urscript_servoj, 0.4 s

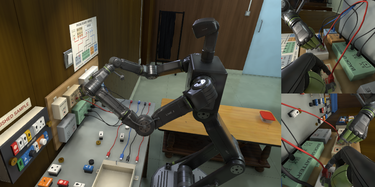R joints 66 8 -45 67 58 -57 -70, 684 32 227, 73 5 -68, -5 100 2, 11, tips 16 28 125, 15 63 126, 7 44 64, -10 43 57, -22 41 52. L joints 57 23 -18 73 67 -73 -94, 684 191 240, 75 -6 -65, 5 100 -2, 10, tips 17 -30 124, 16 -65 126, 7 -45 64, -10 -42 57, -22 -41 52. Torso joints 420. Base. Camera 214 1098 794, 13 -88 -46, -98 -17 5
servoj([1.1576, 0.1385, -0.7857, 1.1734, 1.0079, -0.9867, -1.2175]) # right
rq_move(226) # right
set_thumb([0.016, 0.028, 0.125]) # right
set_index([0.015, 0.063, 0.126]) # right
set_middle([0.007, 0.044, 0.064]) # right
set_ring([-0.010, 0.043, 0.057]) # right
set_little([-0.022, 0.041, 0.052]) # right
servoj([0.9891, 0.4063, -0.3089, 1.2684, 1.1745, -1.2761, -1.6476]) # left
rq_move(228) # left
set_thumb([0.017, -0.030, 0.124]) # left
set_index([0.016, -0.065, 0.126]) # left
set_middle([0.007, -0.045, 0.064]) # left
set_ring([-0.010, -0.042, 0.057]) # left
set_little([-0.022, -0.041, 0.052]) # left
set_torso([0.420])
set_base([0.000, 0.000, 0.0000])

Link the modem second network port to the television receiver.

servoj([1.1586, 0.1410, -0.7857, 1.1791, 1.0080, -0.9921, -1.2128]) # right
rq_move(203) # right
set_thumb([0.015, 0.023, 0.125]) # right
set_index([0.014, 0.071, 0.125]) # right
set_middle([0.007, 0.043, 0.074]) # right
set_ring([-0.010, 0.041, 0.063]) # right
set_little([-0.022, 0.040, 0.058]) # right
servoj([0.9854, 0.4089, -0.3075, 1.2771, 1.1746, -1.2780, -1.6439]) # left
rq_move(203) # left
set_thumb([0.015, -0.023, 0.124]) # left
set_index([0.015, -0.071, 0.126]) # left
set_middle([0.007, -0.043, 0.073]) # left
set_ring([-0.010, -0.041, 0.063]) # left
set_little([-0.022, -0.040, 0.057]) # left
set_base([0.000, 0.000, 0.0005])
